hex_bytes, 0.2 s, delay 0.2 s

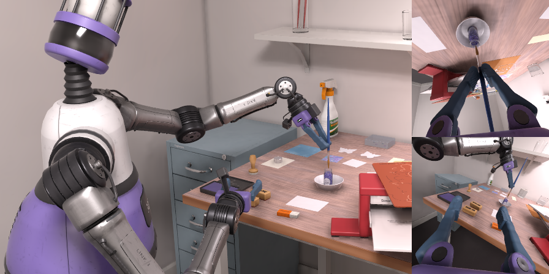R 61 646 1557, 28 0 96, 96 0 -28, 71. L 327 627 1807, 53 81 -27, 49 -2 87, 6. Camera 769, -2 31 95, 100 6 0

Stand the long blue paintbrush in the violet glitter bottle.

8008008008008008004AB8897FA8BF800800800FFF
